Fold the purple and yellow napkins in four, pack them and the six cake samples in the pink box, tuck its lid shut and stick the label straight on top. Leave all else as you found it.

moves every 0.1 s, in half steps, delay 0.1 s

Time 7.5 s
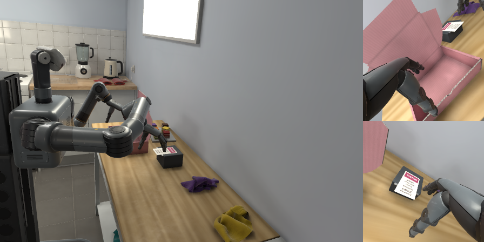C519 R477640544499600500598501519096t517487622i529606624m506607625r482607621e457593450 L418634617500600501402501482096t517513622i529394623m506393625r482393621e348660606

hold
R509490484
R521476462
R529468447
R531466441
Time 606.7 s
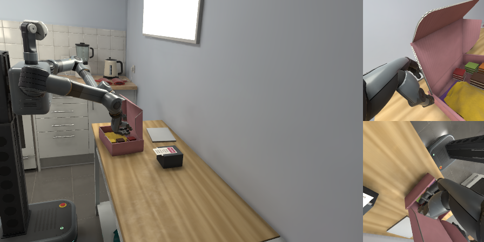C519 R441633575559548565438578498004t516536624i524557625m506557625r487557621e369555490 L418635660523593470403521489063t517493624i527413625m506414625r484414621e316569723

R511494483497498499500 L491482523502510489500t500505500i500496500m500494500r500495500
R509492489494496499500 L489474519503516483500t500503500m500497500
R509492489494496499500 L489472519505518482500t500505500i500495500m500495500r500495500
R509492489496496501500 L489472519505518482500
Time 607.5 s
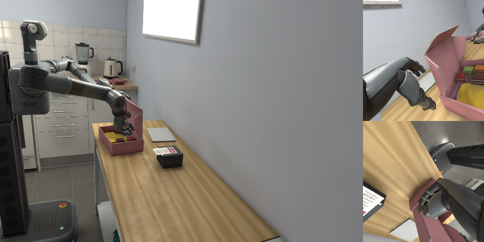C519 R446630569557552564438578491004t516536624i524557625m506557625r487557621e369554490 L414624668537587468410543513082t517503624i528404625m506404625r483404621e299571726

R511492495 L494472506503518483500t500503500i500497500m500496500r500497500
R514492500 L499472496503518483500t500502500i500498500m500497500r500497500
R514494503 L503472491503518483500
R512494504 L503472491503516483500t500501500i500498500m500498500r500498500
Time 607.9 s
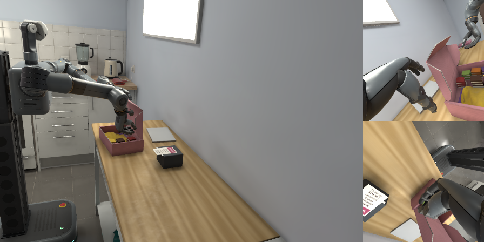C519 R448628568555553564438578489004t516536624i524557625m506557625r487557621e370554490 L413618669543583466419553527091t517507624i528400625m506400625r483400621e294576726

R512492504 L502472492502516482500t500501500
R511492502 L502472492502518482500t500502500i500498500m500498500r500498500
R511492502 L503472491503518483500
R512492504 L505474489503516483500
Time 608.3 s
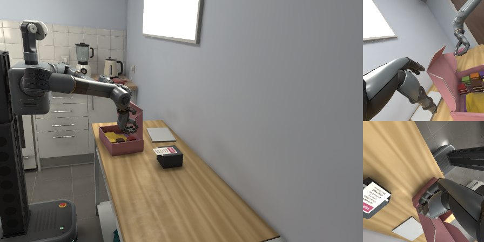C519 R451626569555553564438578489004t516536624i524557625m506557625r487557621e372555491 L413612666549578461431562539094t516509623i529398625m506398625r482398621e293582726

R514492503e509496506 L510486479504512488500
R514492503 L515498468502508492500e526528495
R512492504 L518504466501506494500
R511496502 L518506466501506494500
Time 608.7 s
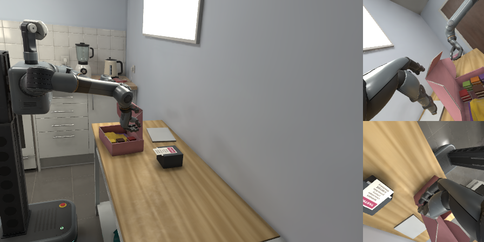C519 R454625569555553564438578489004t516536624i524557625m506557625r487557621e374555492 L416610661552575459440566545095t516509623i529399625m506397625r482397621e297587725

R511494502 L517502465501506494500
R509494503 L517504467501504494500
R506494501 L510500479
hold
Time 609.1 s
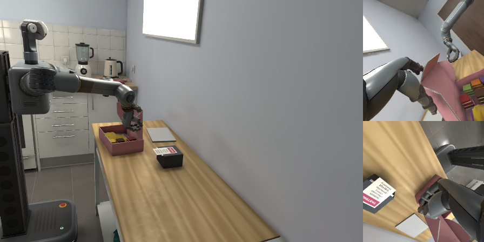C519 R456624570555553564438578489004t516536624i524557625m506557625r487557621e375555493 L420610653553573458445568548095t516509623i529399625m506397625r482397621e303591723

hold
L498500501
hold
hold
L500500500503504498500t500498501i500499500r500501500
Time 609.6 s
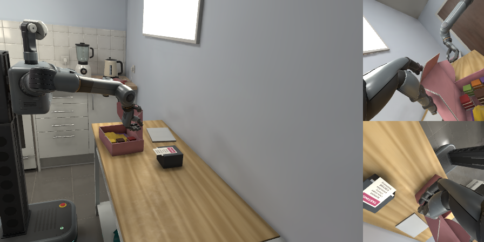C519 R456623570555553564438578489004t516536624i524557625m506557625r487557621e375555493 L420610653553573458445568548095t516509623i529399625m506397625r482397621e304592723

R500500500 L499502498507506493500t500494502i500502501m500502500r500502500
L495502496509506492500t500499501i500499500m500500499
L491504494509506492500t500495501i500503501m500502500r500502500
L484504491508506490500t500489502i500506501m500503500r500504500
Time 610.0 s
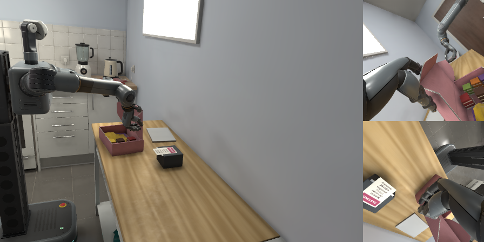C519 R456623570555553564438578489004t516536624i524557625m506557625r487557621e375555493 L420611653555573459449568553089t517505624i528400626m506398625r483399621e304592723

L479506487506506491500t500488502m500504501
L478510486506506494500t500498500i500502500m500501500
L476510485506504494500t500502500i500501500m500501500r500503500
L477512487504504492500i500502500r500503500
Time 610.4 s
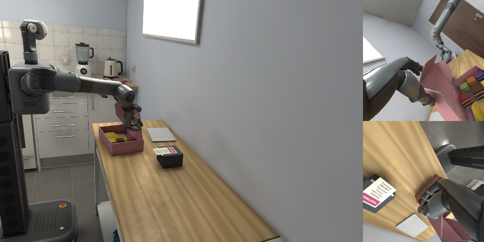C519 R456623570555553564438578489004t516536624i524557625m506557625r487557621e375555493 L416612650557572460456568559077t517495626i528403626m506401625r483403621e301595723

L477512487504506492500m500501500r500503500
L478514486506506494500
L478514486506506494500
L481514489506506494500
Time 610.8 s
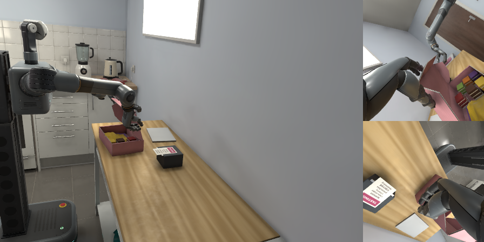C519 R456623570555553564438578489004t516536624i524557625m506557625r487557621e375555493 L411615647560570460462568563081t516499625i528402625m506402625r483406621e298598722

L484512491506504494500
L487510492504504495500
L490508492502504496500
L495506496
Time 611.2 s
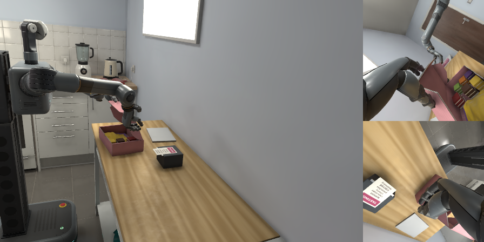C519 R456623570555553564438578489004t516536624i524557625m506557625r487557621e375555493 L407617645561568461467567566081t516499625i528402625m506402625r483406621e295601721

hold
L499502498t501499500
hold
L500502500501502502500
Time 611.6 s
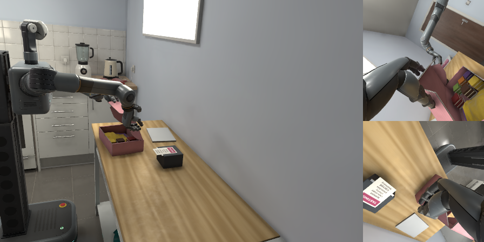C519 R456623570555553564438578489004t516536624i524557625m506557625r487557621e375555493 L407617644562568460469568567082t516500625i528402625m506402625r483406621e295602721

R497502502 L503502501497508509500
R496504505502500499500 L508500502492512520500
R494504506 L511498502489514524500
R494504506503500501500 L511498502489516524500
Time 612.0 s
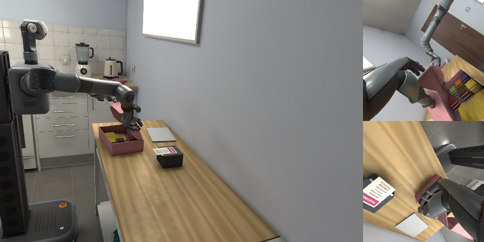C519 R456624571556553564439578489004t516536624i524557625m506557625r487557621e375555493 L407617645553571454466567566081t516499625i528402625m506402625r483406621e298599722

R494504506 L511500502489516524500
R494502506 L512500499489514524500
R496502508503500501500 L512500499489514524500m500501500
R497504507 L512502499489514524500t501499500
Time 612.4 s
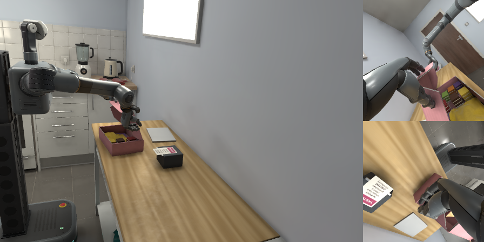C519 R454624572555552565438578490004t516536624i524557625m506557625r487557621e375555493 L409617645534574442462567564081t516499625i528402625m506402625r483406621e306594722

R496504505 L512502499489514524500
R494504506 L512502499490514521500
R490504507 L508504494494508513500i500501500
R486506507503500501500 L503506491499500506500
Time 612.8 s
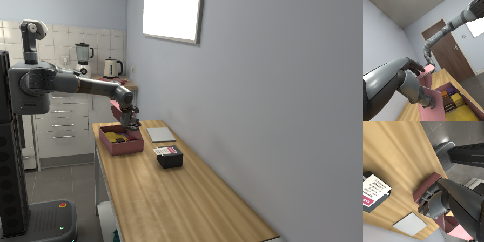C519 R453625574555551565438578491004t516536624i524557625m506557625r487557621e375555493 L411616645516573433458566562082t517500625i528403626m506401624r483406621e314592721

R484506508 L499508488500496500500
R484506508500500500500 L499508488499496498500t500498500
R484506508 L501508487500496500500
R484506508 L503508486500496500500
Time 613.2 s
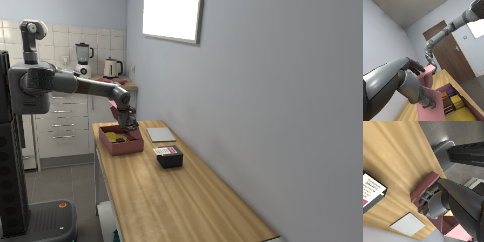C519 R449626576556551566438578492004t516536624i524557625m506557625r487557621e374555492 L410617643517572432457567560082t517500625i528403625m506401624r483406621e314593721

R484506508 L501508487500496500500
R484506508r500501500 L501508487500496500500t500499501i500499500
R484506508 L501508487500496500500m500502501
R486506507 L501506487500496500500t501500500
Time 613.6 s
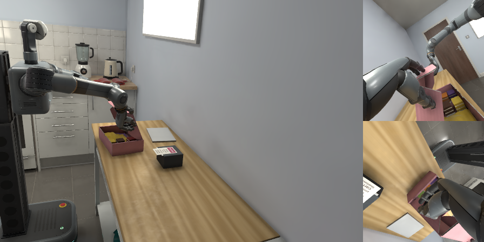C519 R446627578555551566438578492004t516536624i524557625m506557625r487557621e373555492 L410618641519571432456568559083t516501625i528402625m506401624r483406621e313595720

R491504504 Lt501497500i500502500
L502504496500498500500
Lt500496500
Lm500502500
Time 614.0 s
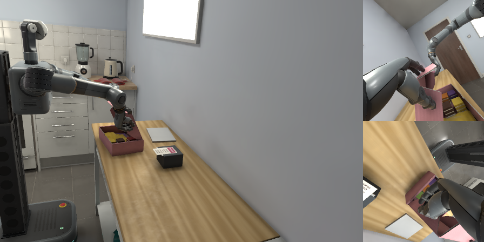C519 R444628578555551566438578492004t516536624i524557625m506557625r487557621e373555492 L411618640520571432455568558084t517501625i528402625m506401625r483406621e313596720

L501504497
R498504497 L496508493502506499500
R494510494 L492512491502510499500t500498500i500501500
R491512494r500501500 L491514489502512499500t500500501m500501500
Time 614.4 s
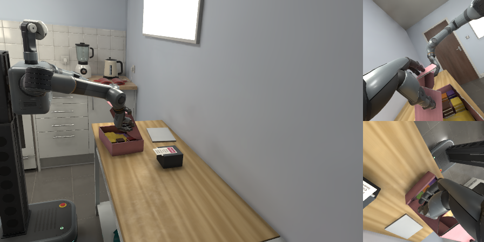C519 R444629578555551566438578492004t516536624i524557625m506557625r486558621e372555492 L410619639518571432457568559083t517501624i528402625m506400624r483406621e314596720

R489512495 L488516489502512499500t500501500i500499500
R491512494 L488516489502512499500t500501500
R491512494 L489516491502510499500t500498500
R491514494 L489516491501510497500t500496501i500503501m500502501
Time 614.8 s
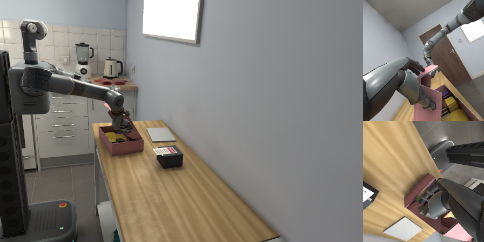C519 R442631577555551566438578492004t516536624i524557625m506557625r486559621e371555491 L407621637513570430463569563086t517503624i528401625m506400624r483406621e315597719

R491514494r500499500 L489518491501510497500
R491514494 L489518491502510499500t499495501i500504501r500501500
R492514496 L489518491502510499500m500503500
R492516496 L492518491503510498500t500496500i500502500
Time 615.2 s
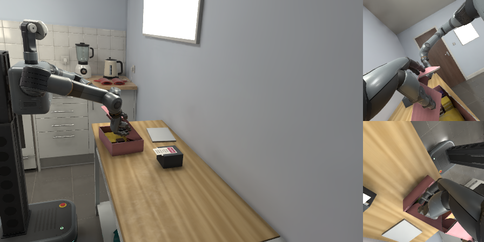C519 R440634576555551566438578492004t516536624i524557625m506557625r486558621e370555490 L404624636509570430469569565084t516501625i528403625m506399624r483406621e316598718

R492514496 L492518491503510498500m500504500
R495508496r500499500 L494512494502506499500m500504501
hold
L502504499
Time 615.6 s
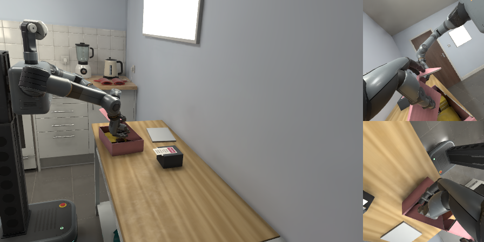C519 R438637575555551566438578492004t516536624i524557625m506557625r487557621e369555490 L403627635505571430473569567082t516500625i528404625m506399624r483407621e318599718

Lt500498501
R500502500 Lt500501500i500499500m500503501
R497506499 L499508496504502499500i500498500
R496508498 L496512493507502500500t500498500i500501500
R495510496 L496514493507502500500t500496500m500504500
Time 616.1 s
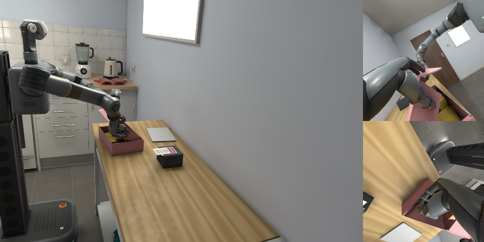C519 R438637575555551566438578492004t516536624i524557625m506557625r487557621e369555490 L402628634504572431474568569084t517502625i528403625m506399624r483407621e318599717

R495510496 L496514493507502500500
R495512496 L496516493507504500500
R495514496r500501501 L496518493504506499500
R495514496 L496518493504508499500t499499500i500499500m500503501
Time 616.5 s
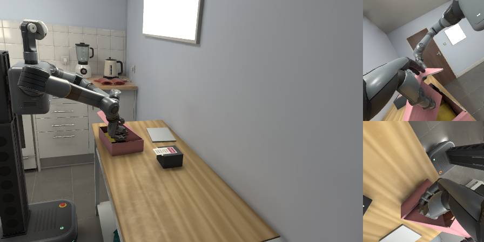C519 R436640574555551566438578492004t516536624i524557625m506557625r487557621e369555490 L401630633502575433476565572082t517500624i528405625m506399624r483407621e319598717

R496514498 L494518494504508499500t499501500
R496514498 L497516495503506498500t500502500i500498500
R496514498r500500499 L497516495503506498500t500502500m500502500
R496514498 L497516495504506499500
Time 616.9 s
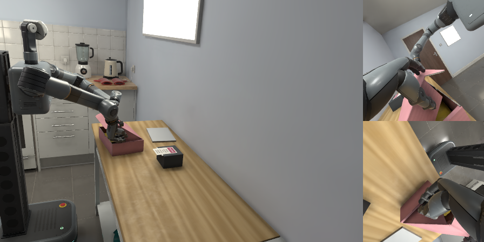C519 R436643573555551566438578492004t516536624i524557625m506557625r486558622e369555489 L399634633499576435481564574085t517503624i528403625m506399624r483407621e321599716

R496512498r500500499 L497516495503506501500t499497501i500501500
R497508499 L498510497t499494501i500502500m500503500
L499504498i500502500
L499502498502500499500
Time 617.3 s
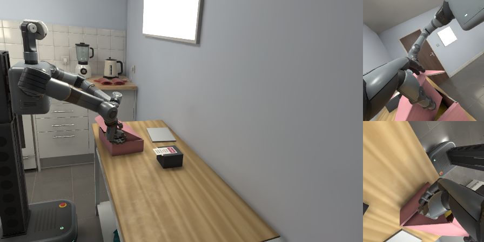C519 R435645573555551566438578492004t516536624i524557625m506557625r486557621e369556489 L399636632497577436483563576084t517502625i528404625m506399624r483407621e322599716

Lt500496500
Lt500497500m500504501
R500500500 Lt500498500
Re507492503 L500502500t500499500i500499500m500503501e499502496
R500502500e509486503 Lt500501500e500496493
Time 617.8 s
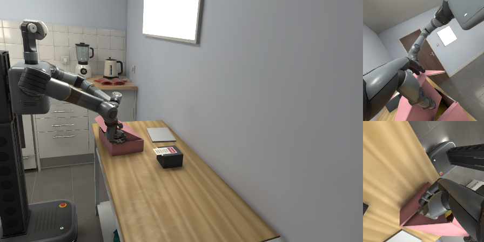C519 R435645573555551566438578492004t516536624i524557625m506557625r486558621e369556489 L398636632497577436483563576083t517501624i528405625m506399624r483407621e322599716

Rr500500501e512482504 Li500498500e503486493
Re515482504 Lt500501500e504482492
Rr500500501e515480504 L502502499m500502500e503480491
R500502500e516478506 Lt499497500i500501500e503480491
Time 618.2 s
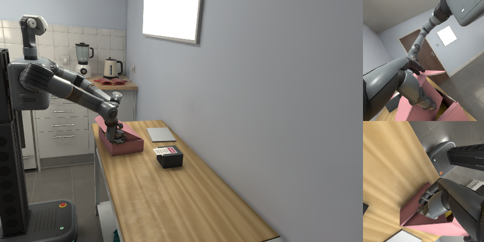C519 R435645573555551566438578492004t516536624i524557625m506557625r487557621e372552490 L398636632497577436483562576086t518503624i528403625m506400625r483407621e322597714

Re516478506 Lt499495501i500502500e503480491
Re516480506 Le502480489
R500500500r500500499e513482506 L502500499t499497500m500503500r500501500e502480489
Re511484505 L501500497500500500500t499499500e503484491
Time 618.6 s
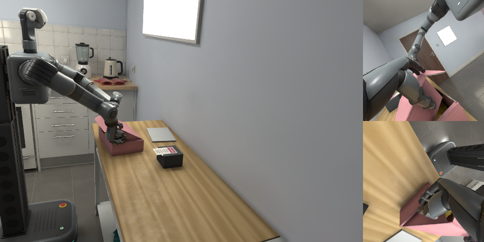C519 R435645573555551566438578492004t516536624i524557625m506557625r487557622e375548491 L398636632497577436484562576083t517502624i528405625m506399624r483407621e323592712

Re509488503 Li500499500e503488493
R500498500 Lt499499500
Re503494501 Lt499499500m500501501e501494497
Rr500501500 Lt499500500i500499500
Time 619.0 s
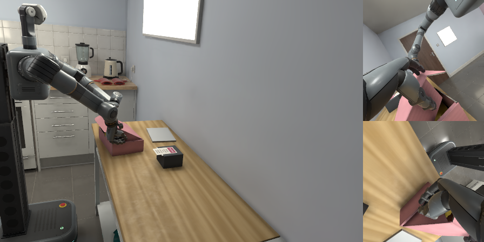C519 R435645573555551566438578492004t516536624i524557625m506557625r487557621e377545492 L398636632497577436484563576085t517503624i528404625m506400624r483407621e323590711

hold
Lm500502500
Rr500501501 Lt500499500
Lt500497501i500501500
R502496496 L503500501503500501500t500496501m500502500
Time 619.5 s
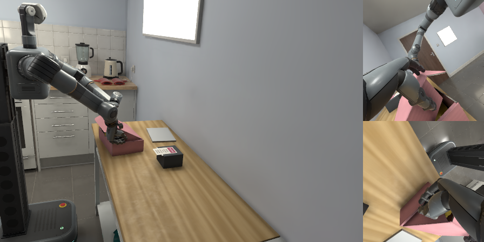C519 R435645573555551566438578492004t516536624i524557625m506557625r486558621e377545492 L398636632497577436484562576086t517504624i528403625m506400624r483407621e323589710

R503490491 L504500502506500501500t499497501
R506482484 L504498502507498500500t499497500
R509476477 L504498502510498501500t499497500i500501500m500504500
R508470476497502502500r500499500 L505498504511500502500t499496500
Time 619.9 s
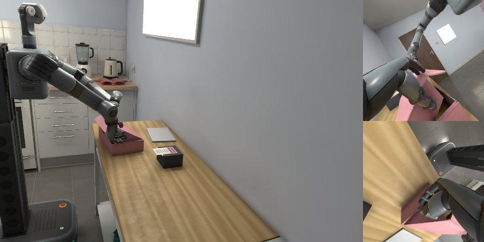C519 R436642570555551566438578492004t516536624i524557625m506557625r486558621e376543492 L399636632497579439483559579085t518503624i528404625m506399624r483407621e324588711

R506464477493502507500 L508500504514500503500
R496456483488502515500 L508498504516498502500t499498500
R486448493484504520500 L508498504517498501500t499500500r500501500
R474444505481506522500 L508498504518498502500i500501500m500502501
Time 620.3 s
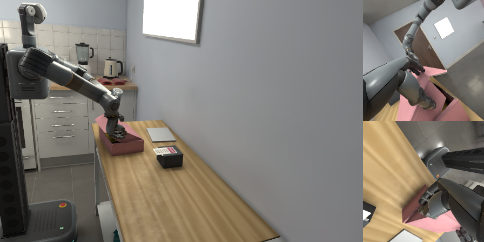C519 R436634565552559561432572488004t516536624i524557625m506557625r487557621e372539490 L400636634497585448481551584083t517501624i528403625m506401624r483407621e325584712

R467446515479506523500 L509500506519498504500t500501500
R462454525477504520500 L510500508518498502500t500504499i500499500m500500501r499494500
R458464538476498514500 L509500506518498502500
R454476547478496510500 L509500506518498502500
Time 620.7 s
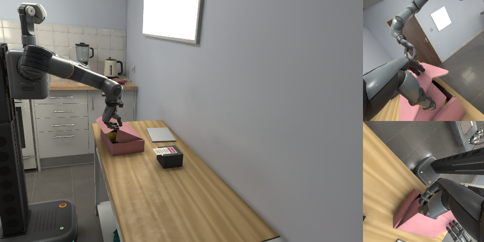C519 R427623569544575549422559480004t516536624i524557625m506557625r487557621e372536491 L402635635496591459480539590086t517503624i528401624m506401625r483405621e328578713

R452488554478496510500 L508500504518498502500t500501500i500502501
R453500555477496508500 L508500504516498502500i500504501r500499500
R453510553477496508500e559518549 L506498506514498503500
R451518549478496507500 L505498504511498502500i500504500
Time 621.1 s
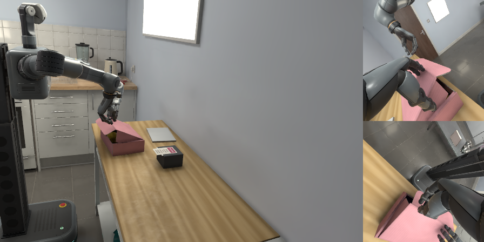C519 R417622580537586536419549468004t516536624i524557625m506557625r487557621e382539497 L404635637495595471478528594088t517505623i528400625m506402625r483402621e332572713

R448524544482496505500 L502500503510500501500
R449530536485496503500 L501500502510500501500i500503500
R451532528489498502500 L503500501508500502500i500503501
R458530523491498501500
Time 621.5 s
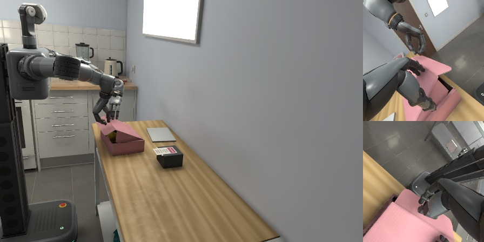C519 R406627588533591525419541459004t516536624i524557625m506557625r487557621e393544507 L404634638494597478477521595087t517505624i528402624m506402625r483402621e334569713

R463526520491498501500 L500500500
R469522518491498501500 L500500500502500499500
R474518515494498502500
R481514511496498501500
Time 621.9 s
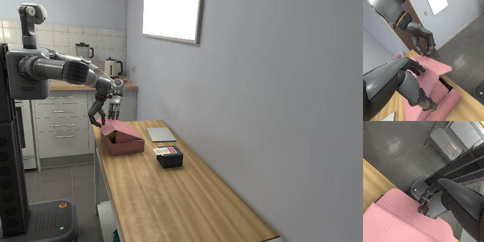C519 R398633592532593519419538455004t516536624i524557625m506557625r487557621e398549514 L405634638494598479477519595086t517505624i528403625m506402625r483402621e334568713

R487510506
R492506503498500501500 Li500501500
R497502502
hold
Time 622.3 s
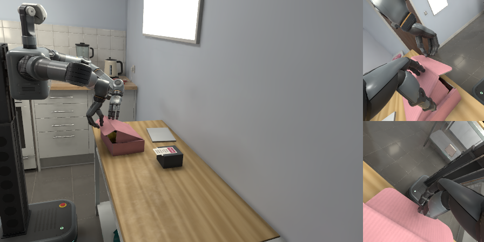C519 R396635594532593518419536454004t516536624i524557625m506557625r487557621e400551517 L405634638494598479477519595086t517505624i528403625m506402625r483402621e334568713

Li500500501
Li500500501
Li500499500
hold
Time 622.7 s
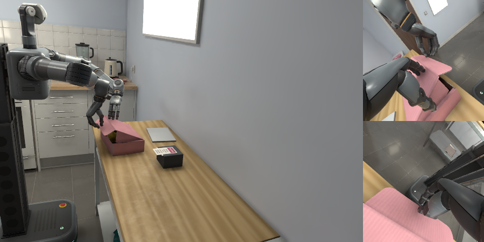C519 R396635594531593518419536454004t516536624i524557625m506557625r487557621e400551518 L405634638494598479477519595086t517505624i528403626m506402625r483402621e334568713

R503504501501500497500
R507510503
R508512504502500496500 Li500499499
R506514506504500495500
R506518506504500495500
